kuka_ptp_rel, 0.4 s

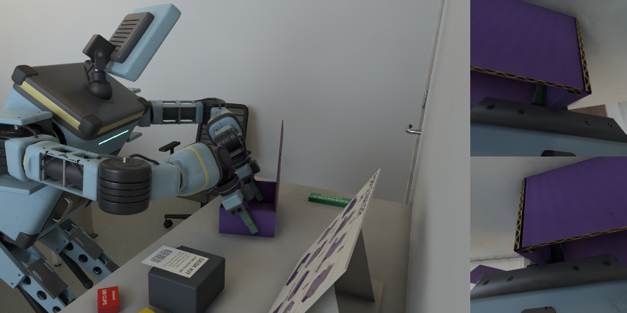R joints 122 24 -96 100 -123 75 -103, 607 -60 26, 53 5 -85, -9 100 0, 9. L joints 123 38 -97 110 56 -78 83, 591 164 24, 52 5 -85, -10 100 0, 10. Torso joints 309. Base. Camera 733 -1002 510, -18 94 -29, 98 20 4

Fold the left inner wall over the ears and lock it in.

R: PTP_REL {A1 0.23, A2 4.84, A3 -0.11, A4 3.96, A5 -0.07, A6 -0.45, A7 -0.78}
R: GRIP(8.3)
L: PTP_REL {A1 0.69, A2 -4.01, A3 1.10, A4 -0.09, A5 1.01, A6 -3.12, A7 2.49}
L: GRIP(8.3)
SET_torso({t1 1.7})
